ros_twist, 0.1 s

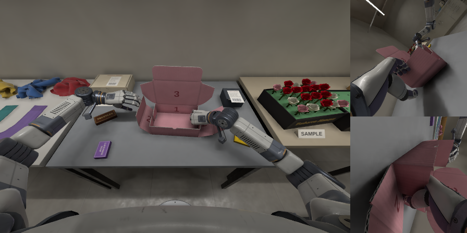R 567 -123 21, 72 -5 -69, -4 99 -11, 0, tips 16 39 124, 21 51 125, 4 49 124, -12 46 121, -28 49 109. L 579 221 107, 24 -63 -74, 16 78 -60, 61, tips 15 -9 124, 22 -85 125, 4 -85 125, -13 -85 122, -27 -87 109. Base. Head 0 50. Camera 125 1 563, 65 0 -76, 0 -100 0

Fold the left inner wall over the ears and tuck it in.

right_twist: {linear: {x: 0.000, y: 0.000, z: 0.000}, angular: {x: 0.00, y: 0.00, z: 0.00}}
right_gripper: {position: 0.000}
right_thumb: {thumb_x: 0.000, thumb_y: 0.000, thumb_z: 0.000}
right_index: {index_x: 0.000, index_y: 0.000, index_z: 0.000}
right_middle: {middle_x: 0.000, middle_y: 0.000, middle_z: 0.000}
right_ring: {ring_x: 0.000, ring_y: 0.000, ring_z: 0.000}
right_little: {little_x: 0.000, little_y: 0.000, little_z: 0.000}
left_twist: {linear: {x: 0.005, y: -0.156, z: 0.021}, angular: {x: -0.38, y: -0.23, z: -0.32}}
left_gripper: {position: 0.061}
left_thumb: {thumb_x: 0.000, thumb_y: 0.000, thumb_z: 0.000}
left_index: {index_x: 0.000, index_y: 0.000, index_z: 0.000}
left_middle: {middle_x: 0.000, middle_y: 0.000, middle_z: 0.000}
left_ring: {ring_x: 0.000, ring_y: 0.000, ring_z: 0.000}
left_little: {little_x: 0.000, little_y: 0.000, little_z: 0.000}
cmd_vel: {linear: {x: 0.000, y: 0.000}, angular: {z: 0.00}}
head: {pan: 0.00, tilt: 0.00}
